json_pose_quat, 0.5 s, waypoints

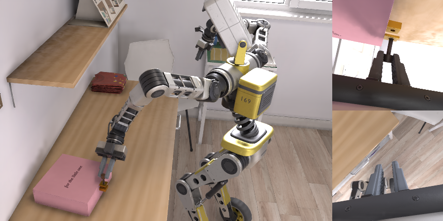R 394 -248 251, 30 2 -95, 6 -100 0, 18. L 187 662 110, -36 77 -53, -91 -41 2, 17. Base. Camera -556 1301 1002, 51 -68 -53, -78 -63 6
{"right": {"position": [0.394, -0.248, 0.251], "rotation": [0.007, -0.988, -0.029, -0.151], "gripper": 0.018}, "left": {"position": [0.187, 0.662, 0.110], "rotation": [0.257, -0.730, 0.479, 0.414], "gripper": 0.017}, "base": [0.000, 0.000, 0.000]}

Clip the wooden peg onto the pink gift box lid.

{"left": {"position": [0.187, 0.662, 0.104], "gripper": 0.012}}
